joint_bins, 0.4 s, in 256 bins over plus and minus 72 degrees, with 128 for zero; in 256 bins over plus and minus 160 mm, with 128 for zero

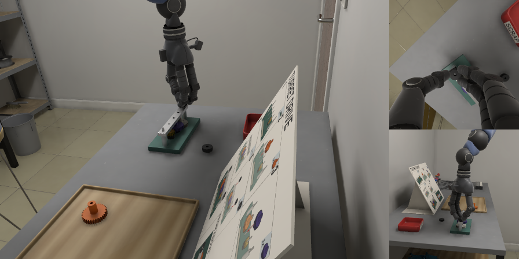R joints 139 -6 -147 99 -23 41 -105, 761 85 905, 1 0 -100, 48 -88 0, 15, tips 0 -20 176, 15 17 177, -15 18 178. Torso joints 505. Base. Camera 795 -805 1282, -1 88 -48, 100 -4 -8

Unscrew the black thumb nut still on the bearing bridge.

128 129 129 128 126 127 60 0 128 125 129 128 130 129 128 130 129 128 128 128 128
